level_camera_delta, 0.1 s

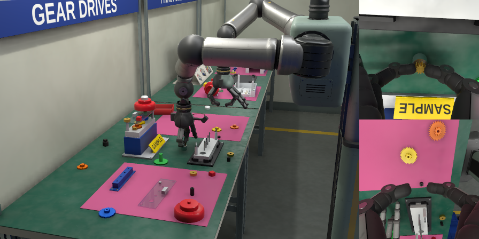R 182 522 1735, 0 100 0, 96 0 -27, 21, tips 0 -21 129, 23 102 129, 0 18 130, -23 103 129. L 10 624 1536, -1 100 0, -30 0 -95, 11, tips 0 17 128, 23 -96 135, 0 -12 130, -23 -98 133. Base. Camera 642, 0 32 95, 100 1 0

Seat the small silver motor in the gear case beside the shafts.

R500500500500500500501t500500500i500501500m500501501r500500500 L500500500500500500489t500496498i500505504m500505497r500507505 B500500500
